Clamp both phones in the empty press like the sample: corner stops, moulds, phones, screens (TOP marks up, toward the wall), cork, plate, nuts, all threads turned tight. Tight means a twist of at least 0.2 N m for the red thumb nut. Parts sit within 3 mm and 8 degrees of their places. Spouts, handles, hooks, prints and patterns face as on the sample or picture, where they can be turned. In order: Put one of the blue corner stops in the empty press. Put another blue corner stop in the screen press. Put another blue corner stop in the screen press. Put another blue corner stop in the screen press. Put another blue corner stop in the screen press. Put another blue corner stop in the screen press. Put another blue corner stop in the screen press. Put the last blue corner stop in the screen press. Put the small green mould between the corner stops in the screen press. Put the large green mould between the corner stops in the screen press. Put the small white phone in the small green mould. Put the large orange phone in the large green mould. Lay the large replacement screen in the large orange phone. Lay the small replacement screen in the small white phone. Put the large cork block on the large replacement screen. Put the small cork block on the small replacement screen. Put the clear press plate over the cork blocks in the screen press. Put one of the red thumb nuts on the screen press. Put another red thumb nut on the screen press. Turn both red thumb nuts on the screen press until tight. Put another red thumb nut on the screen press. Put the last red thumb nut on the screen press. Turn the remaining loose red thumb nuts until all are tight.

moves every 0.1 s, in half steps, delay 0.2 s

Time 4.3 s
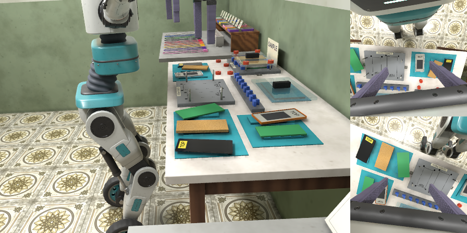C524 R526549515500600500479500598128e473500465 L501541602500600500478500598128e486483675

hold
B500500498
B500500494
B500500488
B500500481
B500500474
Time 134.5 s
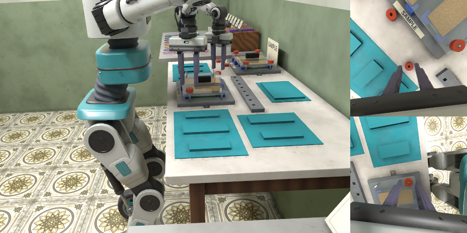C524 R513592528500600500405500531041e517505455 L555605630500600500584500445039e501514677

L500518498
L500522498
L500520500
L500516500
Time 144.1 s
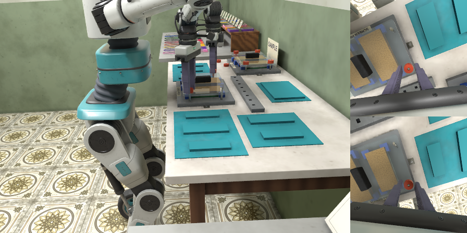C524 R513598528500600500474500403039e519505458 L543598591500600500504500600039e518513659

R500500500500388500500e498500498 L500500500500390500500e502492498
R500500500500388500500 L500500500500390500500
R500500500500390500500 L500500498500390500500
R500500500500390502500e500502498 L500500498500390500500
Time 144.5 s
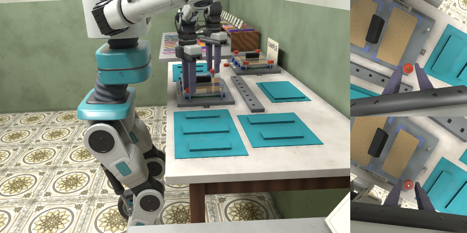C524 R513598528500600500563500422039e519505458 L543598591500600500422500562039e518512659

R500500500500390502500 L500500500500390500500
R500500500500390500500 L500500500500390500500e498490502
R500500500500390500500 L500500500500388500500
R500500500500388500500e500500500 L500498500500388498500
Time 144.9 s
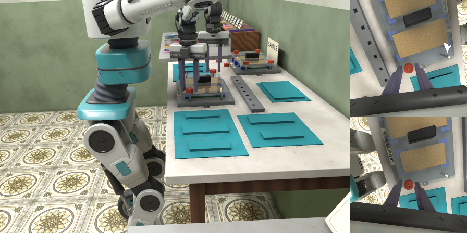C524 R513598528500600500599500484039e519506457 L543598591499600500400499495039e518511659

R500500500500388500500 L500500500500390498500
R500500500500390500500 L500500500500390500500e498492502
R500500500500390502500 L500500500500390500500
R500500500500390502500e500500500 L500500500500390500500
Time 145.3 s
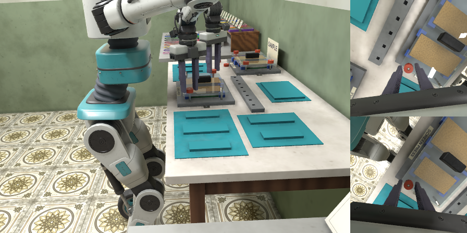C524 R513598528500600500578500562039e519507457 L543598591500600500437500422039e518510658

R500500500500390500500 L500500500500390500500
R500500500500390500500 L500500500500390500500e498488500
R500500500500390500500 L500500500500390500500
R500500500500388500500e500500500 L500500500500388500500
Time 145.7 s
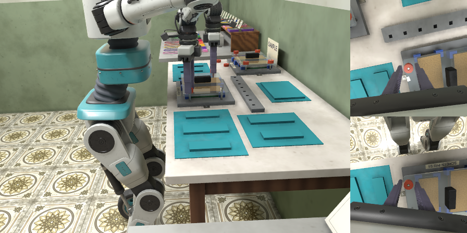C524 R513598528500600500497500600039e519507457 L544597591500600500525500403039e518508658

R500500500500388500500 L500500500500388500500
R500498500500390500500 L500498500500390500500
R500500500500390500500e500498500 L500498500500390500500e501488494
R500500500500398500500 L500500500500398500500
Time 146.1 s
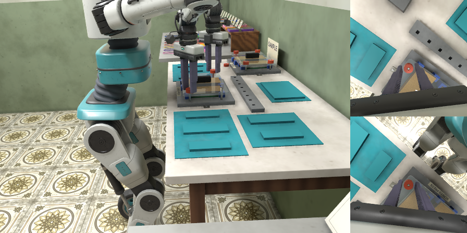C524 R513597528500600500424500565039e519508456 L543597591500600499589500454039e518507658

R500500500500436500500 L500500500500436500500
R500500500500476500500 L500500500500476500500
hold
R500500500500500500486 L500500500500500500485
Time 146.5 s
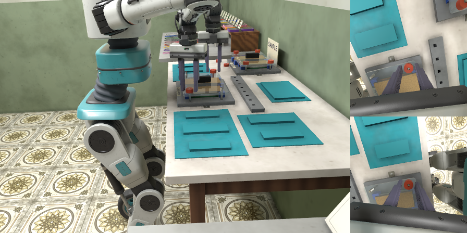C524 R513598528500600500405500530039e519508456 L544597591500600499600500492039e518505657

hold
hold
hold
R500500500500502500497
hold
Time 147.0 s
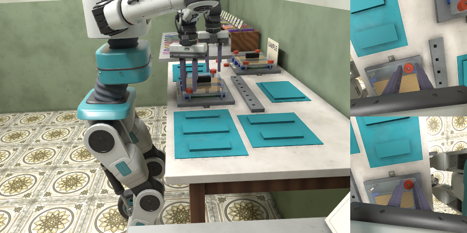C524 R513598528500600500405500530027e519508456 L543597591500600499600500491029e518505657

R500500500500508500500 L500500500500508500500
R500500500500546500500 L500500500500548500494
R500500500500586500500 L500502500500588500500
R500500500500606500500e500494504 L500502500500606500500e500504502
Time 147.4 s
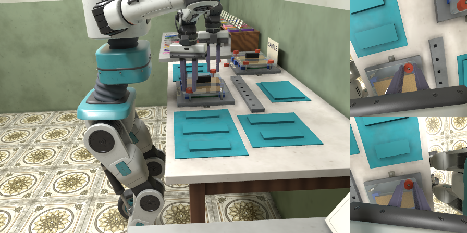C524 R513598528500600500407500537027e519508456 L543597591500600499599500485028e518506657

R500500500500610500500 L500502500500610500500
R500500500500612500500 L500502500500610500500
R500500500500612500500e500496502 L500502500500610500500
R500500500500610500500 L502502500500612500500
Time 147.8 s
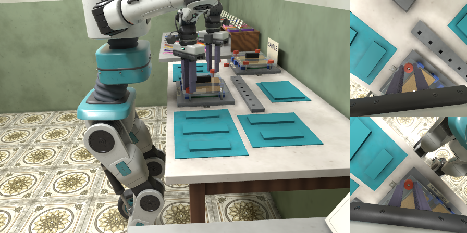C524 R513598528500600500471500596027e519508456 L543597591500600499550500413028e518507658

R500500500498610500500 L502502500500612500500
R500500500500610500500e502496504 L502502500500610498500e498502502
R500500500500610500500 L502502500500610500500
R500500500500612500500 L500502498500610500500
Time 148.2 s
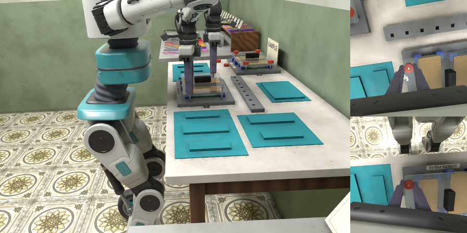C524 R513598528500600500542500591027e519507457 L543597591500600500479500402028e518509658

R500500500500612500500e500496502 L500502498500610500500
R500500500500610500500 L500502498500612500500
R500500500500610500500 L500502498500612500500e500500502
R500500500500610500500 L500502498500610500500
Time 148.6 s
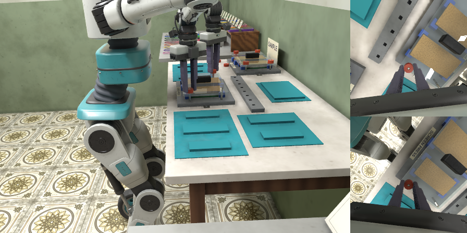C524 R513598528500600500598500520027e519506457 L543597591500600500409500459028e518511659

R500500500500610500500e500494502 L500502498500610500500
R500500500500612500500 L500502498500612500500
R500500500500612500500 L500502498500612500500
R500500500500610500500e500496502 L500502498500610500500
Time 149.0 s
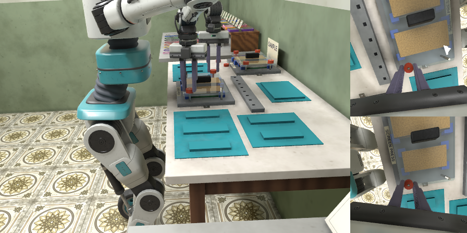C524 R513598528500600500587500450027e519506457 L544597591500600500404500530028e518512659

R500500500500610500500 L500502498500610500500
R500500500500610500500 L500502498500612500500e500500500
R500500500500612500500 L498502500500612500500
R500500500500612500500e500492504 L498502500500610500500
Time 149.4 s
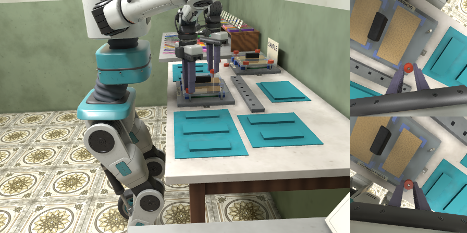C524 R513598528500600500522500402027e519505457 L544597591500600500458500591028e518513659

R500500500500610500500 L498502500500610500500
R500500500500610500500 L500502500500610500500
R500500500500604500500 L500502500500604500500e500502500
R500500500500564500500 L500502500500566500500
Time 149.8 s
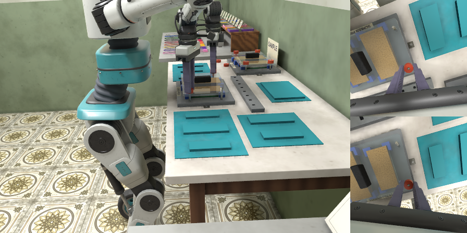C524 R513598528500600500442500418027e519505458 L544597591501600500539500592028e518514660

R500500500500522500500
hold
hold
R500500500500500500512 L500502500500500500510
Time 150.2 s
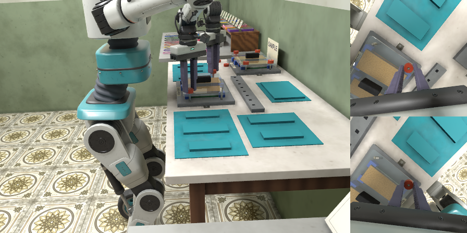C524 R513598528500600500415500447027e519504458 L544598591501600500571500570028e518514660

hold
hold
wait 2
L500500500
R500500500500476500500 L500498500500474500500
